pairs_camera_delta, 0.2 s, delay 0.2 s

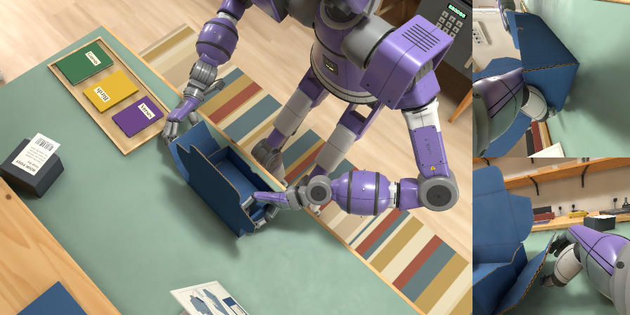R -145 -36 1613, 13 97 18, -78 22 -59, 52, tips 15 14 125, 21 80 125, 4 81 125, -12 81 121. L 35 186 1518, -56 82 13, 76 57 -31, 5, tips 12 -39 123, 21 -58 123, 4 -59 124, -13 -60 122. Base. Camera 2167, 7 -49 -87

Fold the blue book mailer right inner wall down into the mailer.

R: position x=+22 y=+13 z=-21 rotation rx=+4.8 ry=-9.5 rz=+1.3 grip=-1 thumb thumb_x=+0 thumb_y=+0 thumb_z=+0 index index_x=+0 index_y=+0 index_z=+0 middle middle_x=+0 middle_y=-1 middle_z=+0 ring ring_x=+0 ring_y=+0 ring_z=+0 | L: position x=-3 y=+4 z=+5 rotation rx=-1.8 ry=-1.6 rz=+0.8 grip=-5 thumb thumb_x=+5 thumb_y=-20 thumb_z=-8 index index_x=-1 index_y=+4 index_z=-1 middle middle_x=+0 middle_y=+5 middle_z=-2 ring ring_x=+0 ring_y=+3 ring_z=-1 | base forward=+0 left=+0 turn_left=+0.0
